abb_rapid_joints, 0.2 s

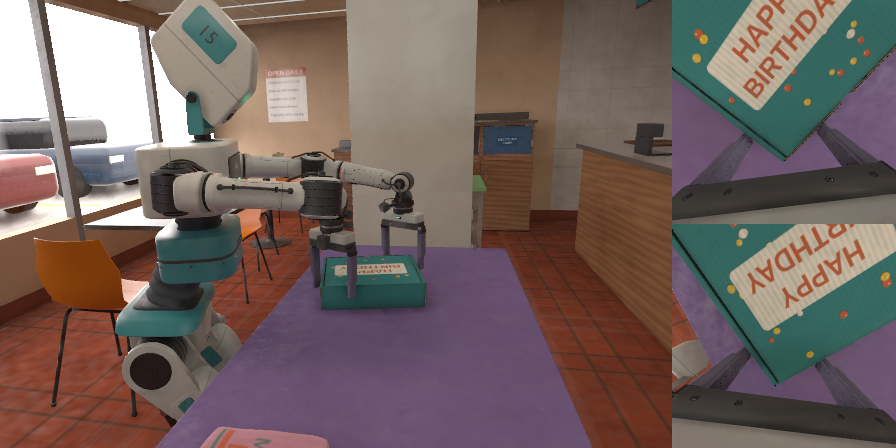R joints 87 15 -99 101 85 -81 42, 388 -12 54, -1 0 -100, 70 -71 0, 119. L joints 86 14 -98 42 -87 81 -108, 626 175 54, 0 0 -100, -70 72 0, 118. Torso joints 301. Base. Camera 321 -1222 529, 6 97 -23, 100 -8 -4
T_ROB_R: MoveAbsJ [86.7,15.4,-99.5,101.4,85.2,-80.8,41.9], vmax, fine, tool0;
T_ROB_R: g_MoveTo 118.5;
T_ROB_L: MoveAbsJ [85.6,13.9,-97.6,42.0,-86.6,81.0,-107.7], vmax, fine, tool0;
T_ROB_L: g_MoveTo 118.0;
Set_torso [300.7];
Set_base [0.0,0.0,0.0];

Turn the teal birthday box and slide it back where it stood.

T_ROB_R: MoveAbsJ [86.8,15.4,-99.5,101.5,85.1,-80.7,41.7], vmax, fine, tool0;
T_ROB_R: g_MoveTo 118.4;
T_ROB_L: MoveAbsJ [86.3,13.8,-97.4,41.3,-86.3,81.9,-107.8], vmax, fine, tool0;
T_ROB_L: g_MoveTo 128.0;
Set_base [0.1,0.0,0.0];
